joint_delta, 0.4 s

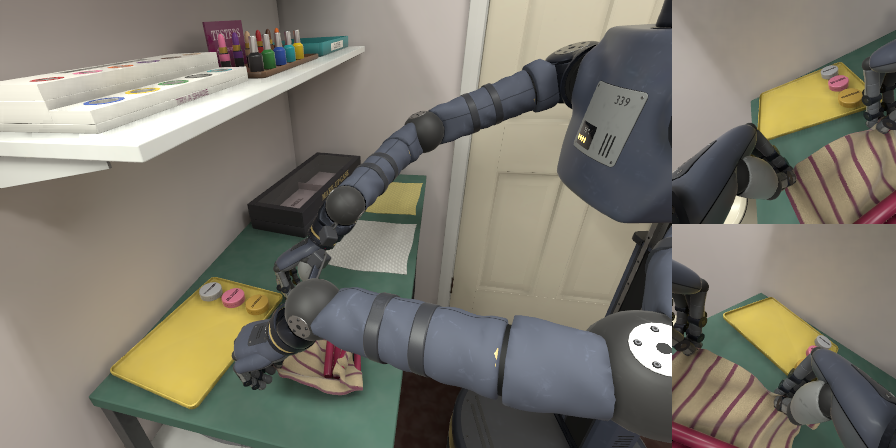R joints 70 2 -89 59 41 -55 79, 663 83 530, 0 23 -97, 100 -6 -1, 0, tips 14 41 124, 18 53 126, 4 49 126, -12 47 122, -28 49 109. L joints 60 40 -70 70 67 -44 25, 679 231 531, -4 -23 -97, -99 13 1, 0, tips 17 -40 125, 17 -51 125, 4 -48 126, -13 -47 122, -28 -49 109. Torso joints 729. Base. Camera 524 623 1021, 8 -86 -50, -100 -6 -6

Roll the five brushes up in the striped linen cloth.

R492441518347571550380500t504524490i501482493m501493496r500500500l500500500 L515436499381524486452500t501475489i502515494m500508496r500500500l500500500 B500500500
